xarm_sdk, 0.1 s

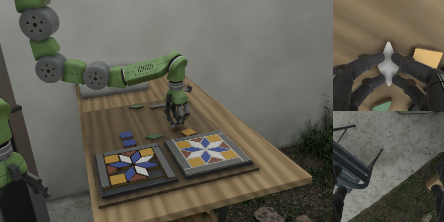R 446 -267 137, 0 0 -100, 0 100 0, 126, tips 18 -74 147, 18 74 147, -18 74 147, -18 -74 147. L 492 457 52, 0 0 -100, 95 -30 0, 8, tips 19 11 146, 18 -13 147, -18 -12 147, -18 13 146. Base. Camera 1056 -575 630, -47 78 -41, 87 49 -5
right.set_servo_cartesian([446.2, -266.9, 136.9, -180.0, -0.1, 180.0])
right.set_gripper_position(850)
right.move_thumb(18.4, -73.8, 146.7)
right.move_index(18.4, 73.6, 146.7)
right.move_middle(-18.4, 73.6, 146.7)
right.move_ring(-18.4, -73.6, 146.7)
left.set_servo_cartesian([492.2, 457.0, 52.4, 180.0, -0.2, 72.6])
left.set_gripper_position(54)
left.move_thumb(18.9, 10.6, 146.1)
left.move_index(18.4, -13.4, 146.5)
left.move_middle(-18.4, -11.9, 146.5)
left.move_ring(-18.4, 13.5, 146.2)
base.move(0.0, 0.0, 0.0)

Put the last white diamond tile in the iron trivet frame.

right.set_servo_cartesian([445.8, -267.0, 137.1, -180.0, -0.1, 180.0])
left.set_servo_cartesian([490.6, 436.8, 68.2, 180.1, 0.0, 72.6])
left.set_gripper_position(0)
left.move_thumb(18.8, 3.2, 143.2)
left.move_index(18.4, -0.3, 141.5)
left.move_middle(-18.4, -0.4, 141.5)
left.move_ring(-18.4, 1.5, 141.2)
